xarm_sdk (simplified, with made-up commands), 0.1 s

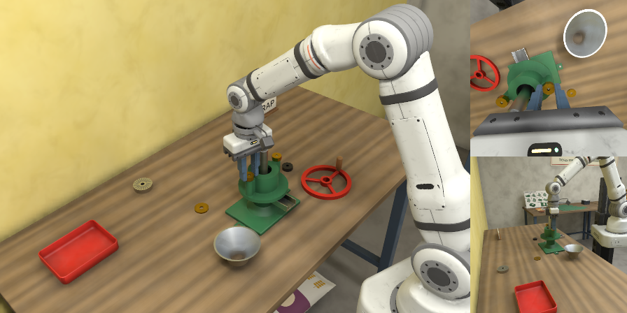R 218 -469 979, -1 0 -100, 100 9 -1, 24. Base. Camera 644 321 1709, -35 -72 -60, -88 46 -3
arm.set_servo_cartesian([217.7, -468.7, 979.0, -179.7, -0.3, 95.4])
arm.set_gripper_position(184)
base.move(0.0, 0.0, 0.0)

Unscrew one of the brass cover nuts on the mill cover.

arm.set_servo_cartesian([217.6, -468.8, 978.8, -179.7, -0.3, 95.3])
arm.set_gripper_position(300)
base.move(0.1, 0.0, 0.0)
